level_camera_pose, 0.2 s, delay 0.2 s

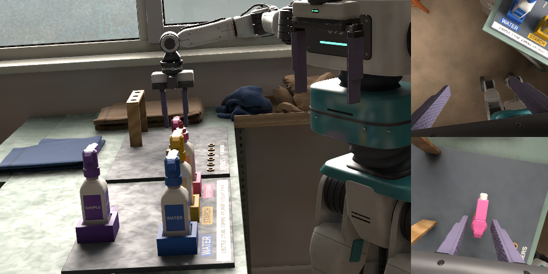R -126 539 2084, 0 100 0, 100 0 -2, 50. L 209 277 1241, 0 100 0, -57 0 82, 128. Base. Camera 610, -2 27 96, 100 6 0
R468635771500600500600500498050 L552569560500600500443500582128 B500500500

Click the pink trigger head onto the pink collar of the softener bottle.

R468635771500600500600500498020
